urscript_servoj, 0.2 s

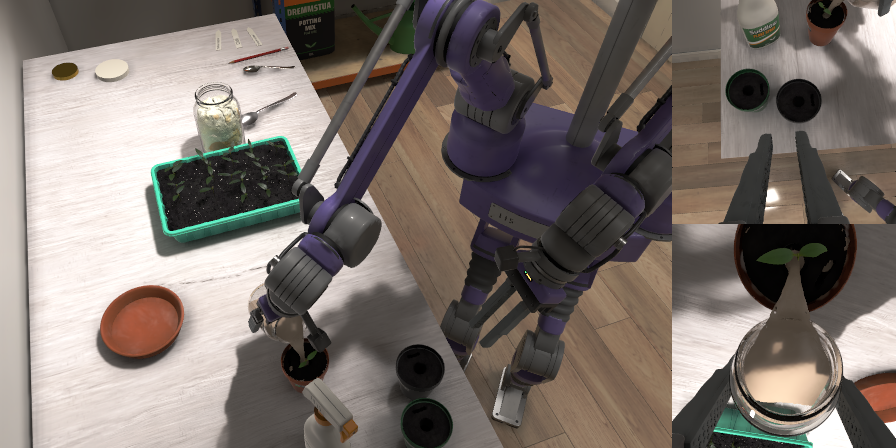R joints 12 35 120 -20 91 111, 469 -375 87, -21 -34 -92, 85 -53 0, 77. L joints -22 1 119 10 58 152, 411 -46 188, 33 -33 -88, -71 -70 0, 23. Torso joints 292. Camera 912 -48 976, -58 -28 -77, -43 90 0
servoj([0.2082, 0.6022, 2.0955, -0.3567, 1.5876, 1.9450]) # right
rq_move(9) # right
servoj([-0.3810, 0.0224, 2.0703, 0.1726, 1.0046, 2.6584]) # left
rq_move(182) # left
set_torso([0.292])

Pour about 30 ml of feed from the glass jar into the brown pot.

servoj([0.2755, 0.5652, 2.1063, -0.1882, 1.5128, 1.8759]) # right
rq_move(41) # right
